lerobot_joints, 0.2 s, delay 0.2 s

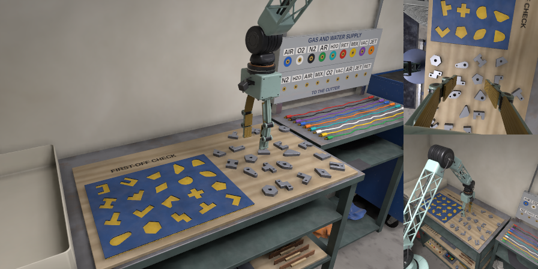R joints 88 38 104 0 39 -84, 60 -753 988, 0 1 -100, -8 -100 -1, 90. Torso joints 154. Base. Camera 714 -21 1485, -45 -77 -45, -86 51 0
{"j1.pos": 87.8, "j2.pos": 37.6, "j3.pos": 104.3, "j4.pos": 0.2, "j5.pos": 38.8, "j6.pos": -83.6, "grip.pos": 51, "t1.pos": 154.0, "forward.pos": 0.0, "left.pos": 0.0, "turn_left.pos": 0.0}

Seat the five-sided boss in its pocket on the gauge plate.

{"j1.pos": 88.7, "j2.pos": 42.6, "j3.pos": 102.5, "j4.pos": 0.0, "j5.pos": 34.8, "j6.pos": -82.1, "grip.pos": 33, "t1.pos": 154.0, "forward.pos": -0.1, "left.pos": 0.0, "turn_left.pos": 0.0}
